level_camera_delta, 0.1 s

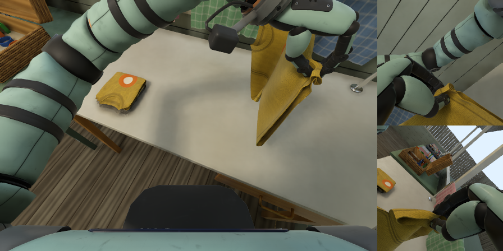R 253 95 400, -27 95 14, -84 -31 44, 0, tips 13 39 102, 19 49 105, 4 47 104. L 184 167 181, 41 91 -9, -88 42 20, 0, tips 12 -38 101, 15 -50 105, 3 -47 104. Base. Head 0 54. Camera 1350, 0 88 47, 100 0 0

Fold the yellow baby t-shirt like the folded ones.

R500500500500500500501t504523487i497479490m500491495 L500500500t504478488i502520491m501507496 B500500500 E500499
